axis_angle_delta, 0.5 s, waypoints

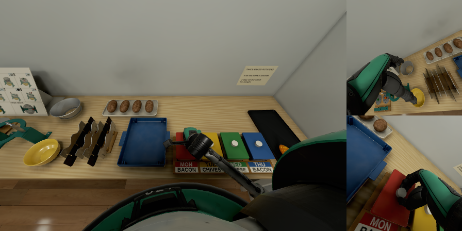R 316 -135 83, 1 1 -100, 98 -22 1, 21, tips 14 27 124, 24 64 125, 5 62 125, -10 43 56, -22 42 51. L 441 401 485, -1 0 -100, -100 0 1, 96, tips 15 12 123, 21 -106 124, 4 -106 125, -13 -107 122, -28 -104 102. Base. Head -12 50. Camera 75 -15 609, 62 -13 -77, -21 -98 0

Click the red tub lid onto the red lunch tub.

right position: 0.0 -0.1 -0.4; rotation: -0.48 0.87 0.08 0.9; gripper: 0.6; thumb: 0.3 2.3 -0.7; index: -0.2 -1.0 -0.3; middle: 0.0 -1.1 -0.4; ring: 0.0 0.0 0.0; little: 0.0 0.0 0.0
left position: 0.4 -0.1 -0.1; rotation: 0.37 -0.92 0.14 0.5
base: 0.0 0.1 0.0
